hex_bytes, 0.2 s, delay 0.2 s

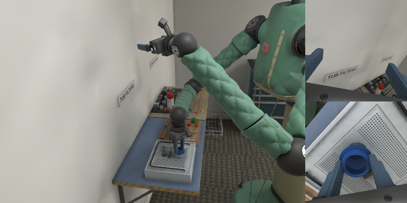R 92 784 1097, 0 100 0, -69 0 -72, 44. L -14 186 1012, -53 7 84, 83 -13 54, 110. Camera 884, -3 41 91, 100 7 0

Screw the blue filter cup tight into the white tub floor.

8077FE893800800800B05800800800800800800000
